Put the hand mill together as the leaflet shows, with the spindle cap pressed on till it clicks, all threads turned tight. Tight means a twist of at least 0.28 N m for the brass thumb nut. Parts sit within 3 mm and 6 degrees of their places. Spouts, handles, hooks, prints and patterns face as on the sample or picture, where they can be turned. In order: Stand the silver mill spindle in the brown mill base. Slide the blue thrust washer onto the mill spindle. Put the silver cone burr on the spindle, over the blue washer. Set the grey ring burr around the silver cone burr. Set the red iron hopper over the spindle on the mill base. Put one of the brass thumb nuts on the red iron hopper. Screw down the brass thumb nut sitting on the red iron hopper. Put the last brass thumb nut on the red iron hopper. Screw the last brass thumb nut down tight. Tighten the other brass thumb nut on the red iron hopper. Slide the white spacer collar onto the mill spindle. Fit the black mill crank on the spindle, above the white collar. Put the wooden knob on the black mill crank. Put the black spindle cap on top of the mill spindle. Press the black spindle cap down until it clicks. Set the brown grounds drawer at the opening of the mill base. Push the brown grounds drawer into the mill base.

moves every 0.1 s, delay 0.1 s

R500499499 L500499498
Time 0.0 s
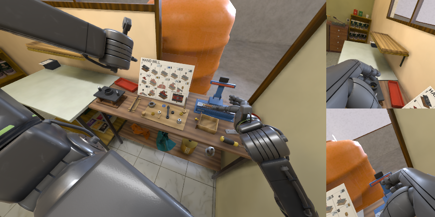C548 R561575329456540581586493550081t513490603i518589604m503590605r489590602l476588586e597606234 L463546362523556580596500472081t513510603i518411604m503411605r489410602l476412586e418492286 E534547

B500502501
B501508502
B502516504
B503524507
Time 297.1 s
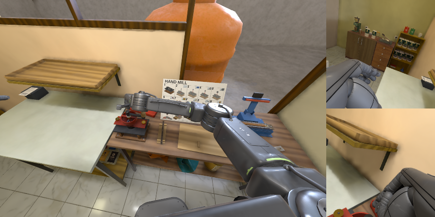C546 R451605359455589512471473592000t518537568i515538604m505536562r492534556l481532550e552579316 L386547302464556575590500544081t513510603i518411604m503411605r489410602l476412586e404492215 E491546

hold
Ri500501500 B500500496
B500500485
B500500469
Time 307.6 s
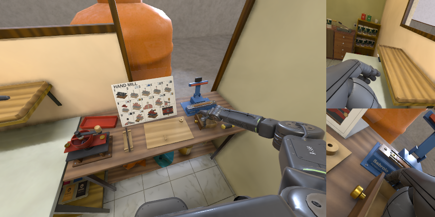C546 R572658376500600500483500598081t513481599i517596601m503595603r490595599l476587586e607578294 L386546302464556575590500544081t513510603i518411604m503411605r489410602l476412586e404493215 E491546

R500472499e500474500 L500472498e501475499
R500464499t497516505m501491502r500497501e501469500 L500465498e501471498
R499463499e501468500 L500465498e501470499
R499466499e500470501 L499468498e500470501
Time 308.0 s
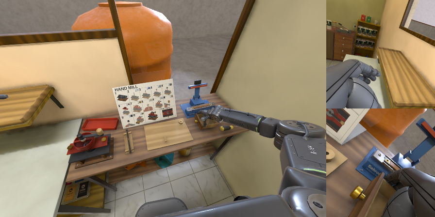C546 R572657375500600500483500598081t513480599i518596601m504594603r490595599l476587586e607578294 L386545301464556575590500544081t513510603i518411604m503411605r489410602l476412586e404494214 E491546

R499471499e498471501 L499473499e499470503
R500479499e497476502 L499480499e498473505
R500487499 L500488499
hold
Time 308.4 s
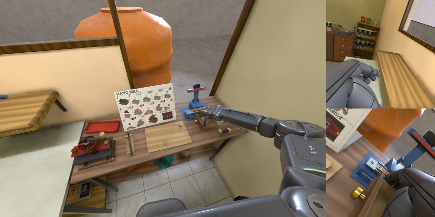C546 R572657375500600500482500598081t512480599i518595601m504594603r490595599l476587586e607578294 L386546302464556575590500544081t513510603i518411604m503411605r489410602l476412586e404493214 E491546

Ri500488504 L500498498
hold
hold
B499502501
B497510505
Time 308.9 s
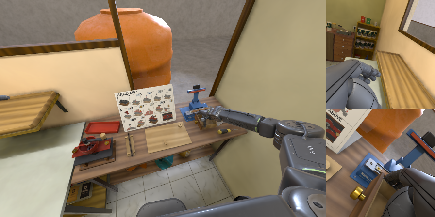C546 R572658375500600500482500598081t512480599i518595601m504594603r490595599l476587586e607577294 L386546302464556575590500544081t513510603i518411604m503411605r489410602l476412586e404492214 E491546

B492524512
B487538519
Rt499516505i499488504 B483549525
B481557528
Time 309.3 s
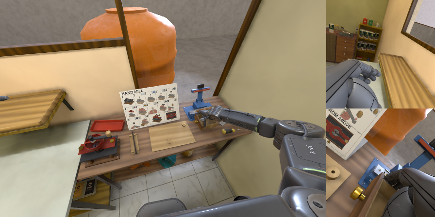C546 R570658375500600500482500598081t512480599i518595601m504594603r490595599l476587586e601577293 L385546301463556574590501544081t513510603i518411604m503411605r489410602l476412586e398493210 E491546

B480561530
B480560530
B481554528
B484546524
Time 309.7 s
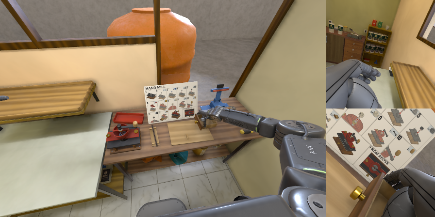C546 R573657375500600500482500598081t512480599i518595601m504594603r490595599l476587586e605577294 L386547301464556575590500544081t513510603i518411604m503411605r489410602l476412586e403492212 E491546

B488535518
B493521511
Rt500516505i499489504m500491502
hold
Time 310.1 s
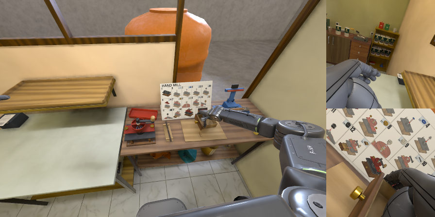C546 R573657376501600500483500598081t512480599i518595601m504594603r490595600l476587586e609577295 L387547302464556575590499544081t513510603i518411604m503411605r489410602l476412586e406492216 E491546

hold
hold
hold
Rt498515504i500488504m500490502r500496501
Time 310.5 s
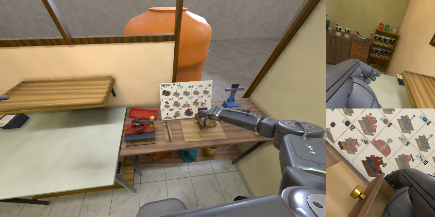C546 R571658375500600500482500598081t513480599i517596601m504594603r489595600l476587586e605577294 L386546301463556574590501544081t513510603i518411604m503411605r489410602l476412586e403492214 E491546

hold
hold
hold
Rt497514504r501497501
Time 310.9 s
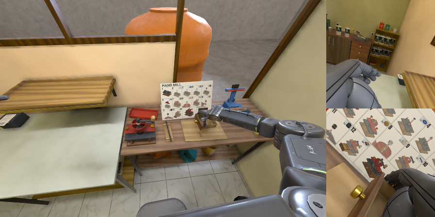C546 R572657376500600500483500598081t514481599i517596601m503595603r489595599l476587586e607577295 L386546302464556575590500544081t513510603i518411604m503411605r489410602l476412586e404492215 E491546

hold
hold
R496498495500498500500
R492499491500496500500t496513504m501489502r500496501
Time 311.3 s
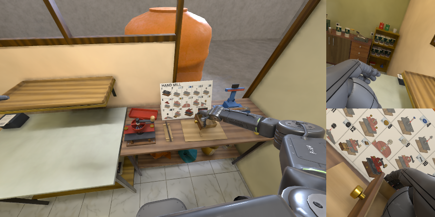C546 R572657375500600500482500598081t514481599i517596601m503595603r490595599l476587586e607577294 L386546301464556575590500544081t513510603i518411604m503411605r489410602l476412586e404492214 E491546

R484500483500493500500
R475501474500489500500
R464502463500484500500
R455502455500479500500
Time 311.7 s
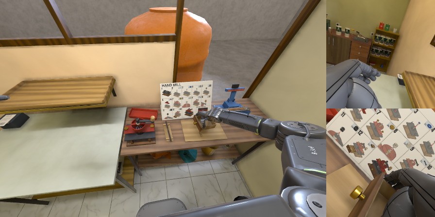C546 R568658372500600500477500597081t513480599i517596601m504594604r490594599l476587586e608577293 L386546301464556575590500544081t513510603i518411604m503411605r489410602l476412586e404492214 E491546

R450503449500476500500
R447503446499474500500
R445504444499474501500
R445503444499473501500e497503502
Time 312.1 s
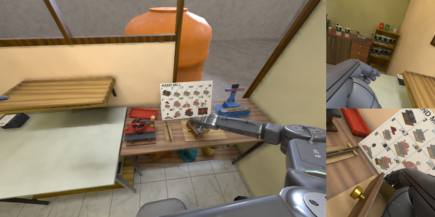C546 R554659358500600500455500589081t512480599i518596601m504594604r490594599l476587586e610578290 L386546302464556575590500544081t513510603i518411604m503411605r489410602l476412586e404492215 E491546

R445504443499473501500
R445503444499473500500
R445504444499473500500
R444504446499473500500
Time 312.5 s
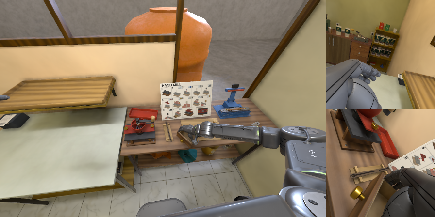C546 R537660341500600500432500573081t512480599i518596601m504594604r490594599l476587586e609579291 L386546302464556575590500544081t513510603i518411604m503411605r489410602l476412586e404492215 E491546

R443504450499473501500
R442505455499473501500
R441506460499474501500e465510526
R441506465499474500500
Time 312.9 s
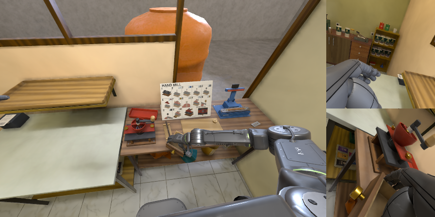C546 R520662326500600499414501551081t512480599i518596601m504594604r490594599l476587586e603583295 L386546302464556575590500544081t513510603i518411604m503411605r489410602l476412586e404492215 E491546

R440507470500474500500
R439507475500473500500t497513504
R438508480500473501500
R438509484500473501500
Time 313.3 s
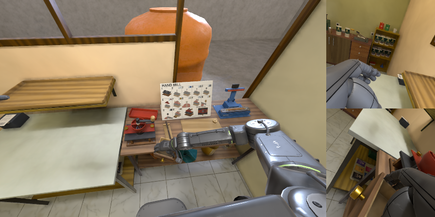C546 R502664316501600498403501525081t512480599i518596601m504594604r490594599l476587586e590586304 L386546302464556575590500544081t513510603i518411604m503411605r489410602l476412586e404492215 E491546

R439510488499474501500
R441510492500475500500
R446508496500478500500
R454506498501482500500
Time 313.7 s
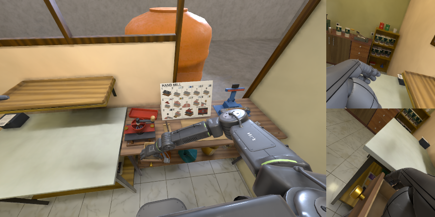C546 R480668311501600497400501493081t512480599i518596601m504594604r490594599l476587586e562582315 L386546302464556574590500544081t513510603i518411604m503411605r489410602l476412586e404492215 E491546

R465504499501486501500
R476502498500490501500t497512504r501496502
hold
hold
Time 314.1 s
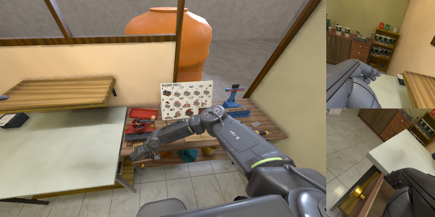C546 R470670311501600498402501479081t512480599i518596601m504594604r490594599l476587586e553583315 L386546301464556575590500544081t513510603i518411604m503411605r489410602l476412586e405492214 E491546

Ri499489504r500494502
R500499499
hold
hold
hold
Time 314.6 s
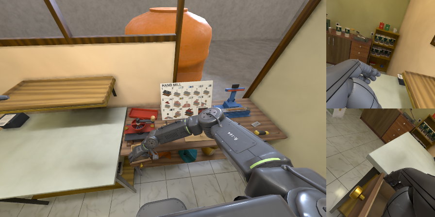C546 R468670311501600498403500476081t512479599i517595601m504594604r490594600l476587586e551584314 L386546301464556575590500544081t513510603i518411604m503411605r489410602l476412586e405492214 E491546

hold
R502499499
R503499499
Rt498512503i500490503
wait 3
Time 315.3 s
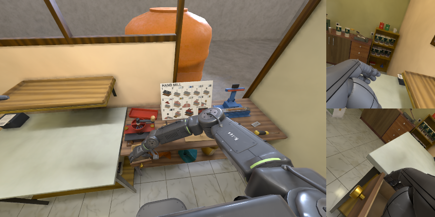C546 R469670311501600498403500477081t513480599i517595601m504594604r490594600l476587586e551584314 L386546301464556575590500544081t513510603i518411604m503411605r489410602l476412586e405492214 E491546

hold
R501499500502500501500
R501500501503500501500
R501500502504499501500e502502499
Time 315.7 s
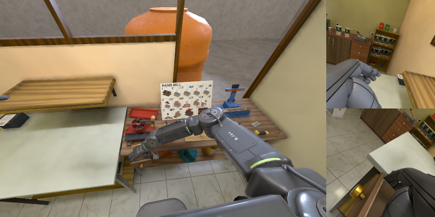C546 R469670311501600499403500477081t513481599i517596601m504594604r490594600l476587586e551584314 L386546301464556575590500544081t513510603i518411604m503411605r489410602l476412586e405492214 E491546

R501501503504499501500
R501500504e505508496
R500500506502500501500t496512504i500489504m500489502e504509496
R500499507e503508496
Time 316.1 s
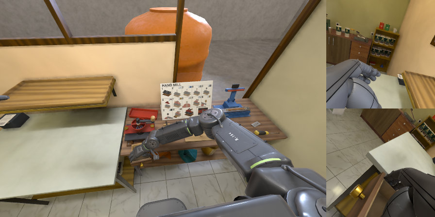C546 R469671313500600502403500476081t513481599i517596601m504594604r490594600l476587586e552585314 L386546301464556575590500544081t513510603i518411604m503411605r489410602l476412586e405492214 E491546

R500499507
R501499507
R501499507
R501500507
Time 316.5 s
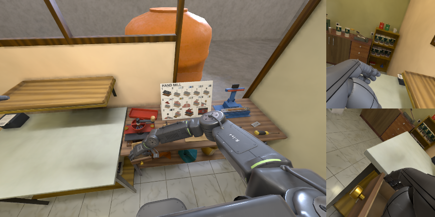C546 R468671315499600502403500476081t513479599i517595601m504593604r490594600l476587586e553587313 L386547301464556575590500544081t513510603i518411604m503411605r489410602l476412586e404492215 E491546

R501499507
R502499506
R504499505
R506499504
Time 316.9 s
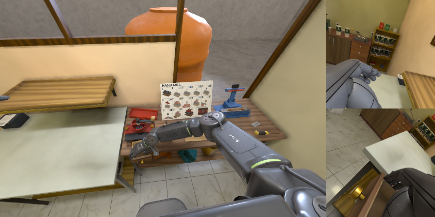C546 R469671317499600502403500476081t513480599i517595601m504593604r490594600l476587586e553588312 L386547301464556575590500544081t513510603i518411604m503411605r489410602l476412586e404492215 E491546

R506499504
R504499504500501500500
R502499504
R500499505500502500500
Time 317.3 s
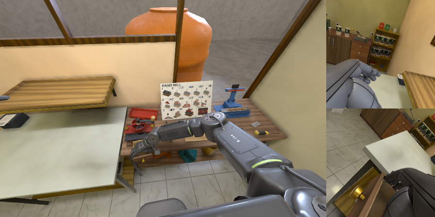C546 R470671319499600502403500476081t511480599i518595601m504594604r490594600l476587586e554588312 L386547301464556575590500544081t513510603i518411604m503411605r489410602l476412586e404492215 E491546

R500499505501503500500
R499499505
R499499505501503500500
R499499505500503500500t500512504
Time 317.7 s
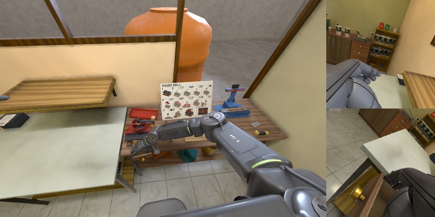C546 R469671320500600503402500478081t511480599i518595601m504594604r490594600l476587586e553588312 L386547302464556575590500544081t513510603i518411604m503411605r489410602l476412586e405492215 E491546

R499499505500503500500
R499499505500503500500
R499499505
R499499505501503500500t501512504m499489502
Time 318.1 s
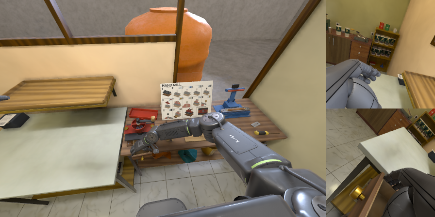C546 R468671322500600502402500480081t512480599i518595601m504594604r490594600l476587586e553588312 L386547302464556575590500544081t513510603i518411604m503411605r489410602l476412586e405492215 E491546

R499499505501503500500
R499499506501503500500
R499499507500503500500
R499499507500503500500
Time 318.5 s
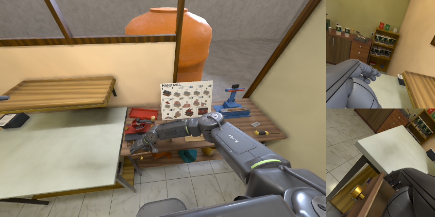C546 R468671323500600503402500482081t513480599i518595601m504594604r490594600l476587586e552588312 L386547302464556575590500544081t513510603i518411604m503411605r489410602l476412586e405492215 E491546

R499499506
R499500506500503500500
R499500506
R499500507
